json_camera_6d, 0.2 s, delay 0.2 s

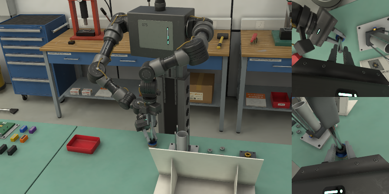R 33 220 1669, 34 80 -49, -93 22 -29, 30. L 27 132 1624, 6 88 47, 72 29 -63, 19. Camera 1018, -6 -88 -47
{"right": {"position": [0.033, 0.220, 1.669], "rotation": [0.123, -0.558, -0.821, -0.931, 0.222, -0.291], "gripper": 0.030}, "left": {"position": [0.027, 0.132, 1.624], "rotation": [0.693, -0.376, 0.615, 0.718, 0.288, -0.633], "gripper": 0.019}}

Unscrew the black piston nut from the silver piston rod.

{"right": {"position": [0.033, 0.219, 1.669], "rotation": [0.123, -0.559, -0.820, -0.931, 0.222, -0.291], "gripper": 0.000}, "left": {"position": [0.026, 0.132, 1.624], "rotation": [-0.188, -0.451, 0.873, 0.980, -0.146, 0.136], "gripper": 0.019}}
